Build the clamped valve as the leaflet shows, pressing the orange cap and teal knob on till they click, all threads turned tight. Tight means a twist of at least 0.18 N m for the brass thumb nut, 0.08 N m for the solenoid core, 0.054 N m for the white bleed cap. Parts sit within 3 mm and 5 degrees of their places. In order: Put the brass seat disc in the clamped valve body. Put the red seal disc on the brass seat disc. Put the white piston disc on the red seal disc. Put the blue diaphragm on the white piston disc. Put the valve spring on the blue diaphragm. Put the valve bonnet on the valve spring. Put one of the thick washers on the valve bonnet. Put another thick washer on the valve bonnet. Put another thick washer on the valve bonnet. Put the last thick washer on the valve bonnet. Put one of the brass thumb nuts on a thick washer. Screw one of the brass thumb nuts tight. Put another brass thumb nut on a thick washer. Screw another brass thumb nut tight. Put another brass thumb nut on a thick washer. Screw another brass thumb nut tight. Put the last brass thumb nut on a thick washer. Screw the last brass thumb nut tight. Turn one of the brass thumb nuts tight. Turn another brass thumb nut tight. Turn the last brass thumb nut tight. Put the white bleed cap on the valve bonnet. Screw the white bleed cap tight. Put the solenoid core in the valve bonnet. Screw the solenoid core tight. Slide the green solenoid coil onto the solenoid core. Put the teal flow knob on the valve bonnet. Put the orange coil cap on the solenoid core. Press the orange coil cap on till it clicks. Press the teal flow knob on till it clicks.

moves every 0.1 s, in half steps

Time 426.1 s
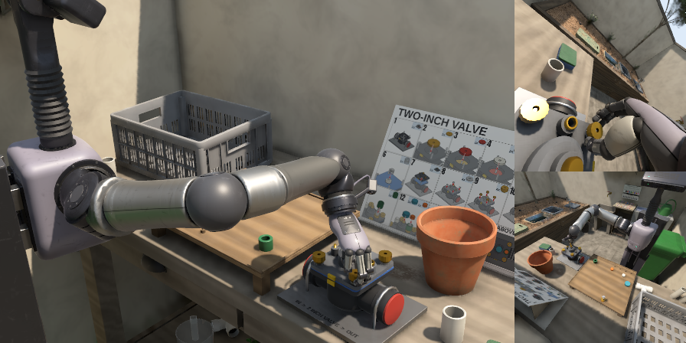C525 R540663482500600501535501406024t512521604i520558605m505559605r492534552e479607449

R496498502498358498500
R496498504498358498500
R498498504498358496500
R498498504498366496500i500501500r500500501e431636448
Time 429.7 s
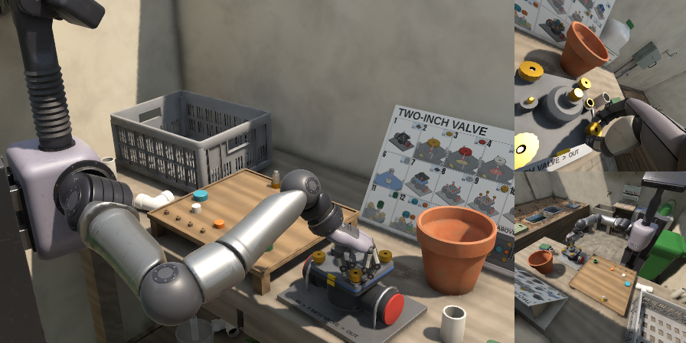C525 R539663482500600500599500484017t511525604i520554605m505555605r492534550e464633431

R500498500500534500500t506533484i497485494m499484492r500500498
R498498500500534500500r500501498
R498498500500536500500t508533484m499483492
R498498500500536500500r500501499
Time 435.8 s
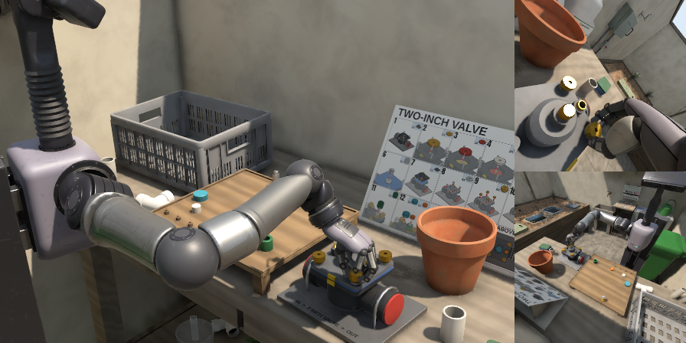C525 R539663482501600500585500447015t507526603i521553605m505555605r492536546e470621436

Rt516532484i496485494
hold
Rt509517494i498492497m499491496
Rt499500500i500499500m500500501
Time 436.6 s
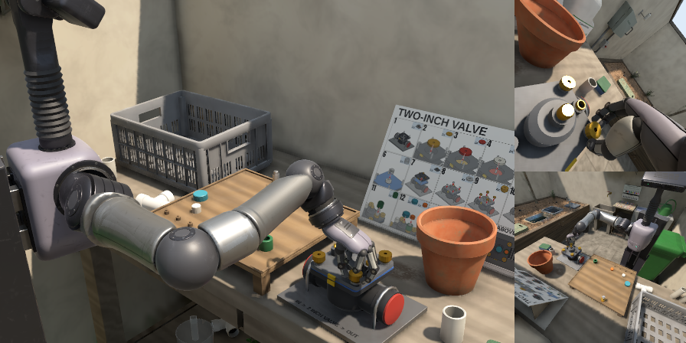C525 R539663482500600500584500446023t507522604i522557605m505558606r492536546e470621436

Rt504494500i499506500m500504500r500498505
Ri499503500r500498507
Rt504499501
Rr500500504
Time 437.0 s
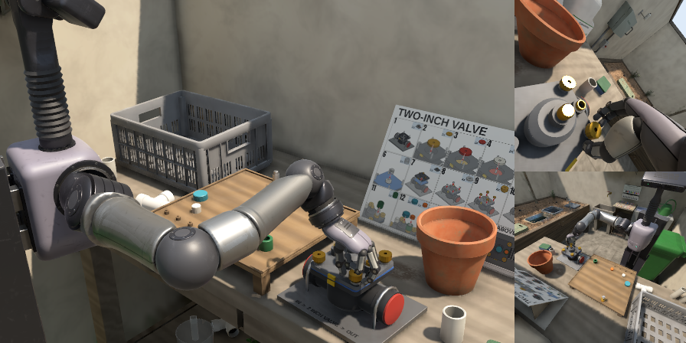C525 R539663482500600500584500446032t511516604i521562605m505562605r492534553e470621436

R498494502
R498486502i499500500
R498474502r500500501
R500462502
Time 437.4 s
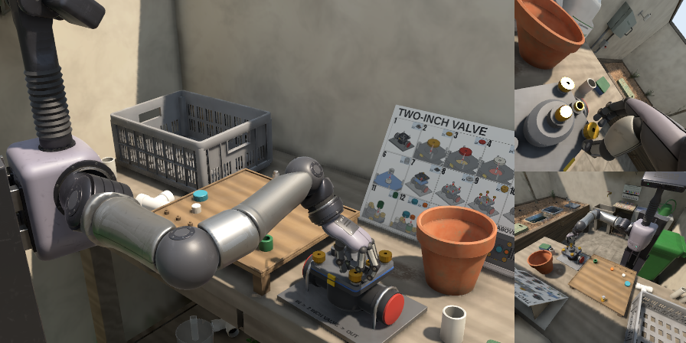C525 R539661482500600500584500446032t512517605i520562605m505562605r492534555e470621436

R500448502
R502432504
R515432515500504500500
R538444534500508500500
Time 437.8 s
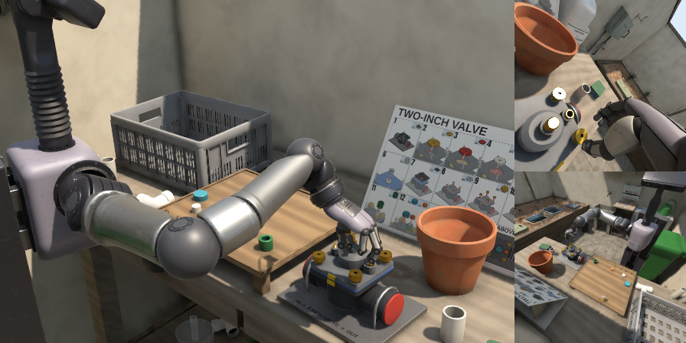C525 R540651483500600500584500446032t512517605i520562605m505562605r492534555e471617437

R557462554500512500500
R568482562500512502500
R566498564500512502500t500501500
R561510558500510500500
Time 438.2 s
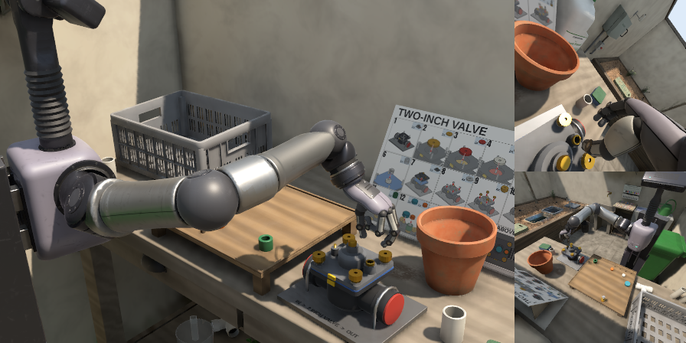C525 R550649492499600500580501440032t512517605i520562605m505562605r492534555e478604449

R547522547500510498500
R534532534500506498500
R519538521
R507538510
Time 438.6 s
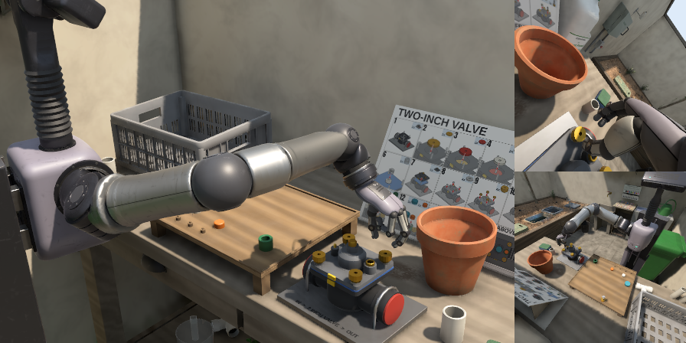C525 R556654497500600500578500438031t512518605i520562605m505562605r492534555e483602458

R502534504
R498526500
R498518500
hold
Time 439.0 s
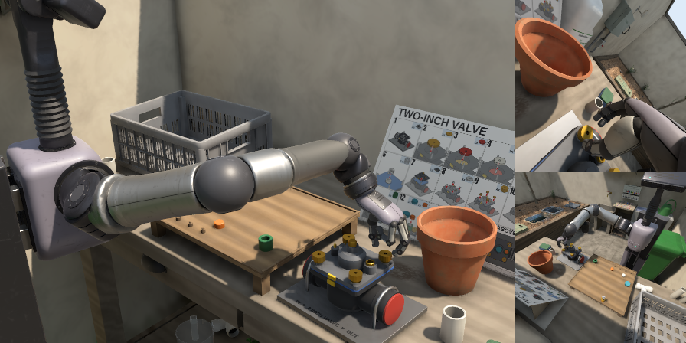C525 R556658497500600500578500438031t512518605i520562605m505562605r492534555e483603459

hold
hold
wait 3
R498506504t500501500i500498501m500498500
R496514504t501506499i500499500m500497499
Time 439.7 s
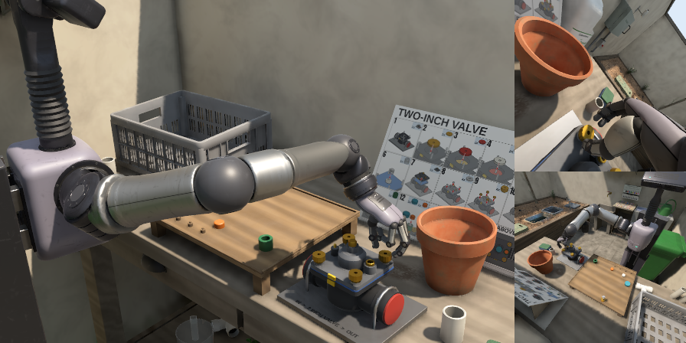C525 R556658497500600500578500438031t512518605i520561605m505561605r492534555e483603459

R496520504t500501500i500498500m500498500
R496520504
R498516502
R498512502
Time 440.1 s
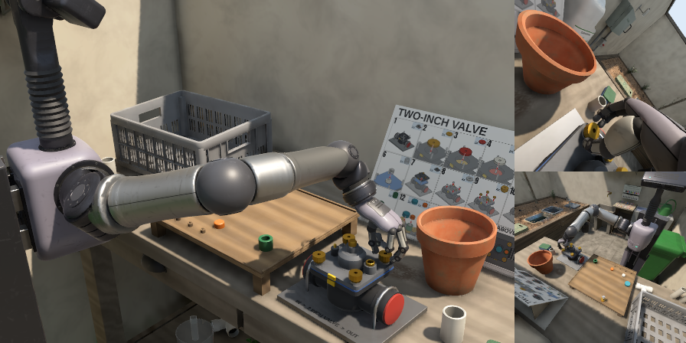C525 R556662497500600500578500438027t513519605i520560605m505559605r492534555e484604459

hold
hold
hold
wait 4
Rt500506500i500496500m500495500
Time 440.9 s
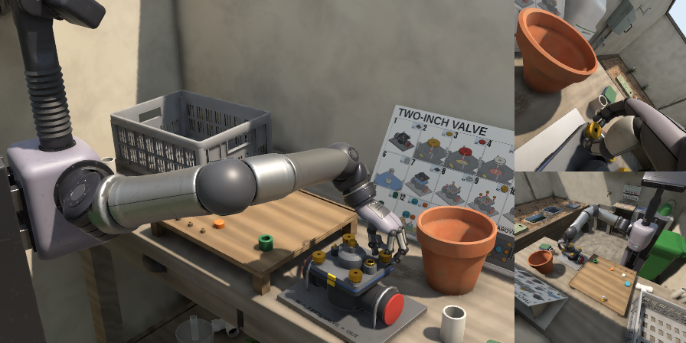C525 R556663498500600500578500438027t513519605i520559605m505559605r492534555e484604459

hold
Ri500496500m500494500
Rt500500499i500496500m500499499
Rt500503499i500499500m500498499
Rt501516495i499494498m500493497r500500499
Rt503529489i498489496m499487495r500500497
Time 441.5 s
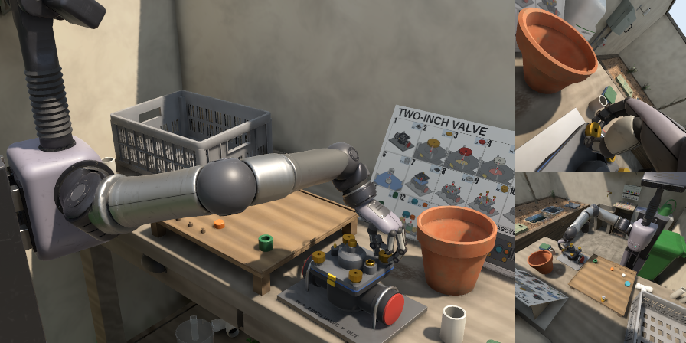C525 R556663498500600500578500438019t512523604i520555605m505555605r492534555e484604459

Rt504536483i498484494m499483492
R498496500500506500500t504534484
R498496500500516500500r500500498
R498496500500526500500r500500498
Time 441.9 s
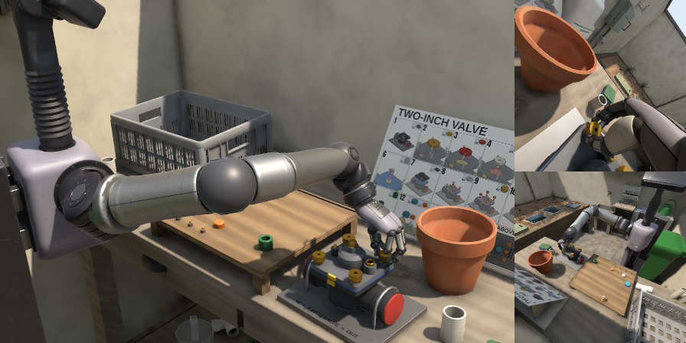C525 R556663498500600500575500434017t512525604i520554605m505555605r492534552e484604460

R498498500500532500500r500500498
R498498500500534500500
R498498500498534500500t506533484r500500498
R498496500498534500500
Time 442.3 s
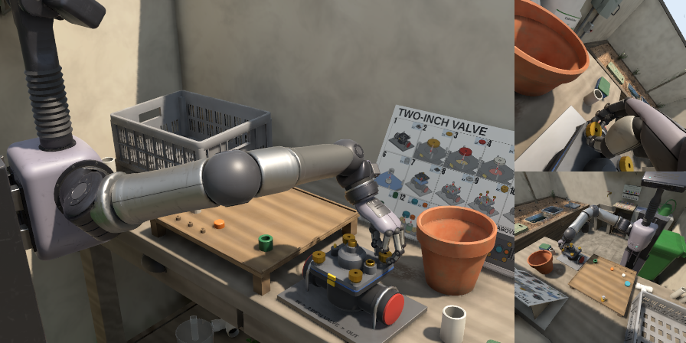C525 R556663498500600500563500422016t509525604i521553605m505555605r492534550e486603464

R498496500500534500500
R498496500500534500500t509533484m499483492r500501498
R496496500500534500500
R496496500500534500500
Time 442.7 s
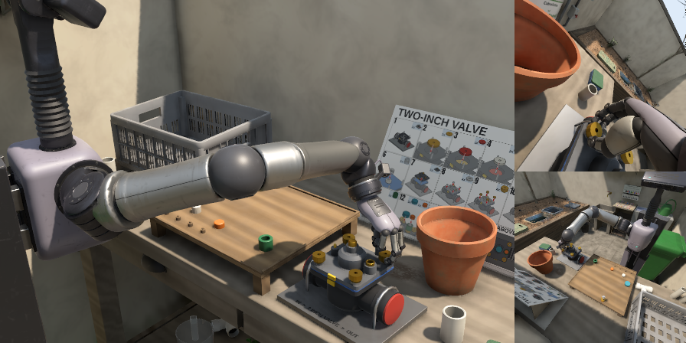C525 R556663498499600500548500412016t508525604i521553605m504555605r492535548e488603469

R496496498500536500500t512533484r500501499
R496496498500530500500
hold
hold
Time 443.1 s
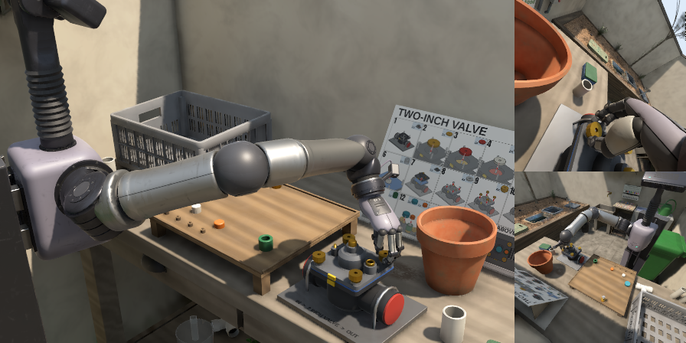C525 R556663498499600500535500406016t508525604i521553605m504554605r492536547e489603473

hold
Rt513533483i496485494
hold
hold
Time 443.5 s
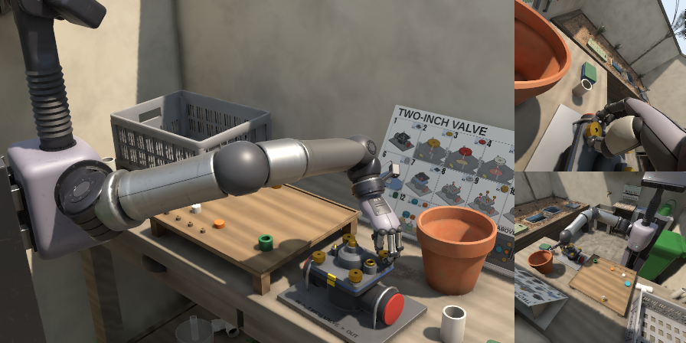C525 R556663498499600500534500406016t509525604i520554605m504554605r492536547e489603473

Rt507518494i498492497m501491496
R496498500t499500500i501499500m501500500
Rt499499500i501501500m500501500
Rt499498500i501502500m499503500
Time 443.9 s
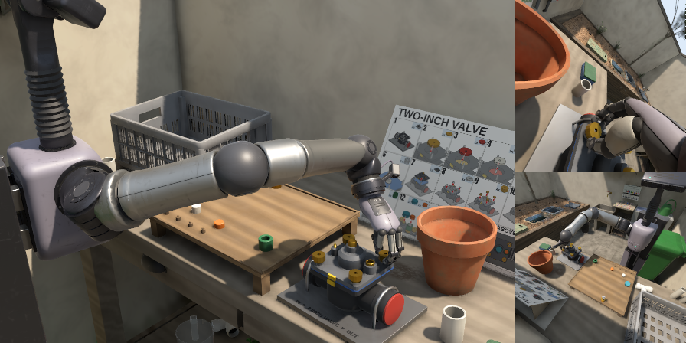C525 R556663497499600500534500406020t508522604i521555605m504556605r492536547e489603473

Rt500498500i500504500m499504500
Rt501495500i499505500m500505500r500499502
Rt503496500i499505500m501502500r500499504
Rt503498500i499501500r500498505
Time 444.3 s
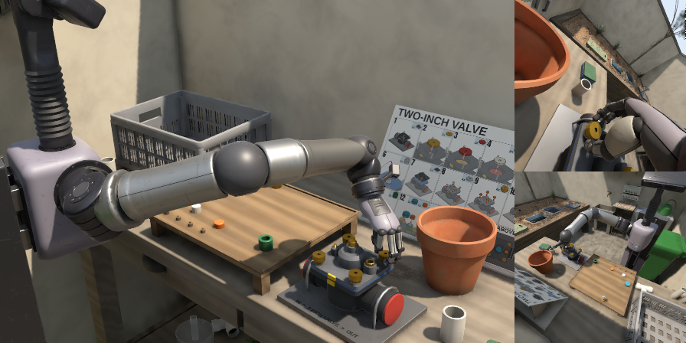C525 R556663497499600500534500406029t510518604i521560605m504560605r492535549e489603473

R498498502500484498500t503500500m501500500r500499505
R498496502500456498500m501500500r500499505
R498496500500428498500
R496496500500410500500r500500502
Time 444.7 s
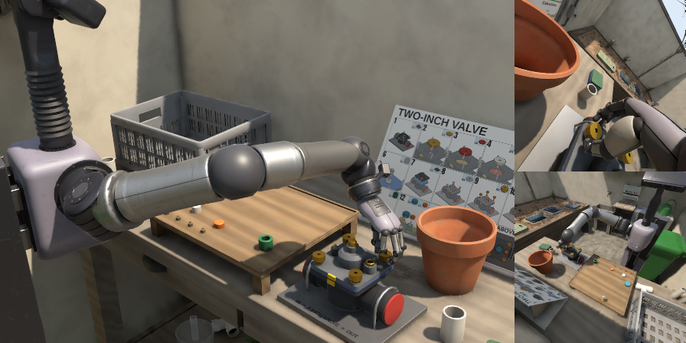C525 R556663497500600500555500416028t512519604i520559605m505560605r492533555e488603469

R496498502500418500500
R496498502500444500500
hold
hold
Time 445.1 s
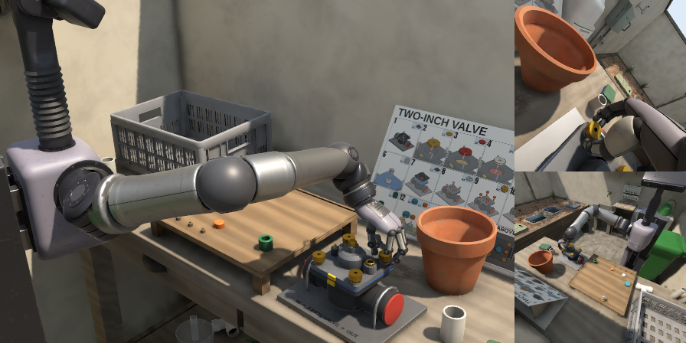C525 R556663497500600500577500437028t512519604i520559605m505560605r492534555e484603460

hold
R498498502
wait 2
Rt500505500i500496500m500495500
hold
Ri500496500m500495500
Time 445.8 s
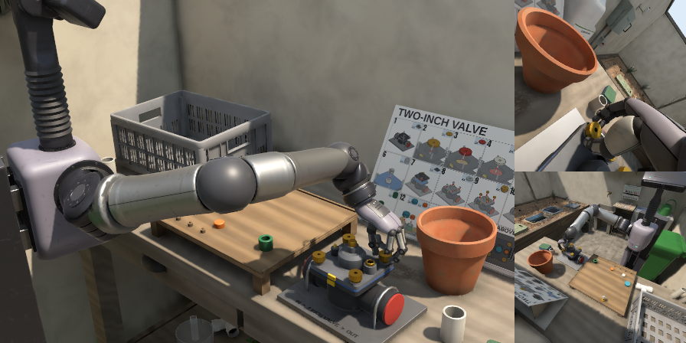C525 R556662498500600500578500437022t512522604i520557605m505557605r492534555e484604460

Rt500504500i500496500m500500499
Rt501511497i499495499m500494498r500500499
Rt503524491i498490497m499488495r500500498
Rt504533484i497485494m499483492r500500497
Rt504531485i498485494
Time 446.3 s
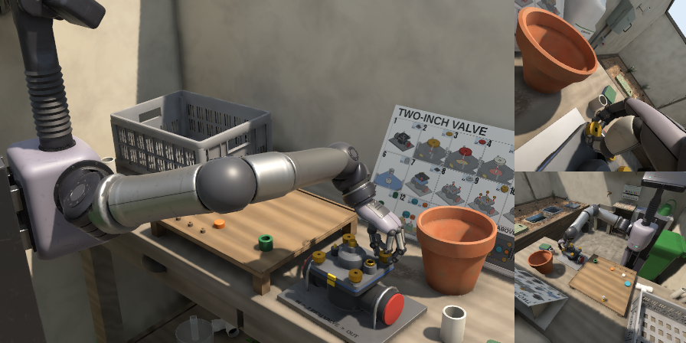C525 R556663498500600500578500437017t512525604i520555605m504555605r492534553e484604460

R498498500500506500500t505531485i498483493m500483492r500500498
R498496500500516500500i498483494m500483493r500500498
R500496500500524500500r500500498
R500498502500530500500
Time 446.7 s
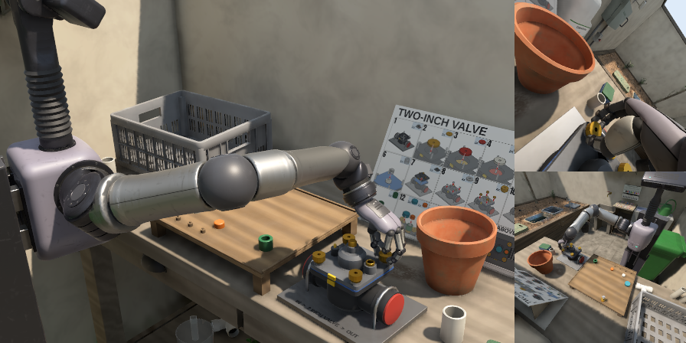C525 R556663498500600500572500431016t511525604i521554605m505555605r492534551e485603461

R500498500500534500500r500500498
R498498500500534500500
R498498500500534500500
R498498500500534500500t509532485m500483492r500501498
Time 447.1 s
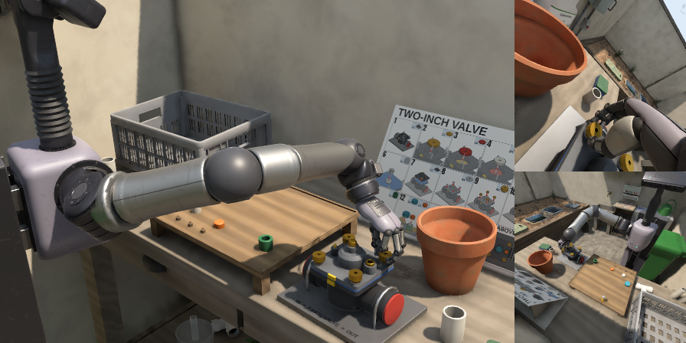C525 R556663498500600500559500419016t508525604i521553605m505555605r492534549e486603466

R496498500500536500500
R496496500500536500500
R496498500500532500500
R496498500498524500500t512532484r500501499
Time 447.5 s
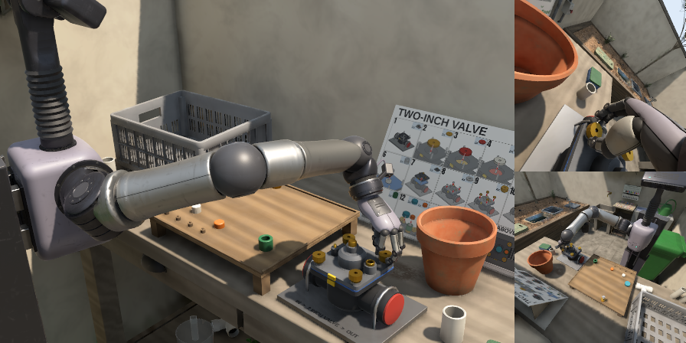C525 R556663498500600500544500410016t507525604i522552605m507556605r492535547e488603470

R496498500500518500500
R494498500500514500500
R496498500500514500500t514532484m497481491r499501500
R496496500500512500500
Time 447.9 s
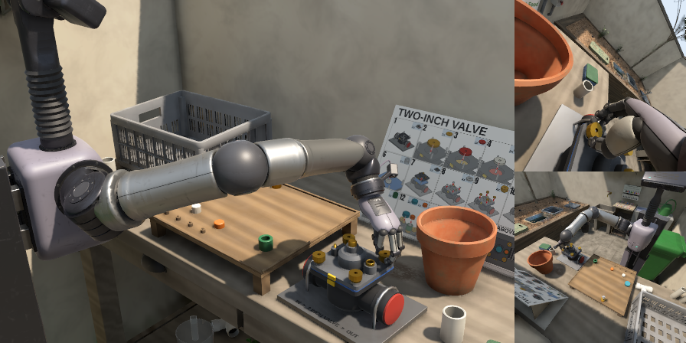C525 R556663498500600500537500407015t507525603i522552605m504555605r491536547e489603473

R496496500500510500500t515532484
Rt515532484i495485493m502484492
hold
hold
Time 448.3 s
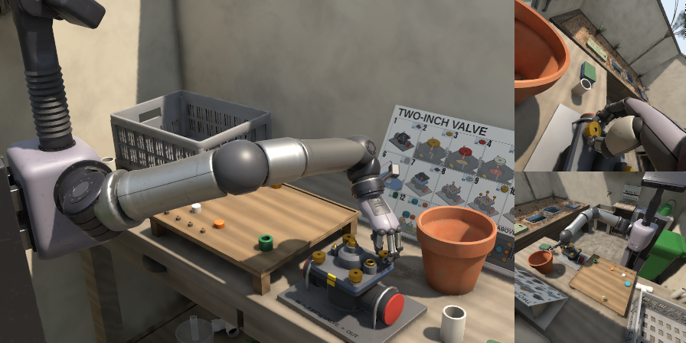C525 R555663497499600500534500406016t510525604i519555605m506553605r491536547e489603474

hold
hold
R500500502500500500500
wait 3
R500500502
Rt513533484
hold
hold
Rt512532485i499483494
R502498504t506516495i499491498m498493497
Rt500499500i499500500m500501500
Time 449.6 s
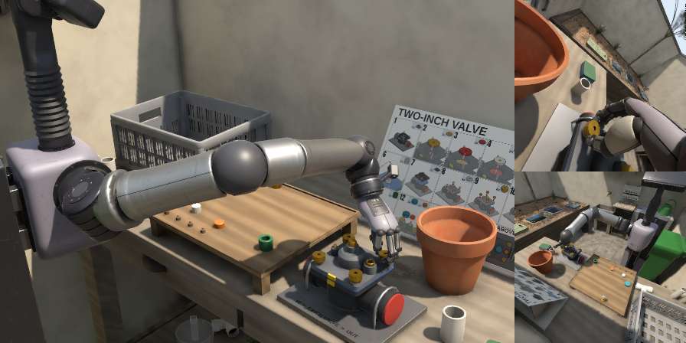C525 R555663497499600500534500406017t511524604i520556605m506553605r491536547e489603473

R504498506500502498500t500498500i499502500m500502500
Rt501497500i499503500m501503500
Rt501497500i500504500m501503500
Rt501497500m501503500
